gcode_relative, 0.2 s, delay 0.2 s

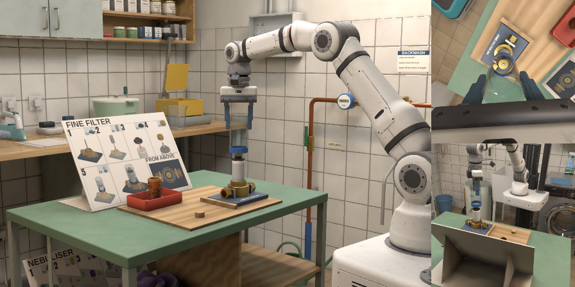R 699 1 249, 0 0 -100, 68 73 -1, 58. Camera -574 1091 441, 78 -61 -15, -62 -79 0

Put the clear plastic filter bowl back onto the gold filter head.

G91 G1 X-0.9 Y0.1 Z-33.1 A0.0 B0.0 C0.0 S47.8
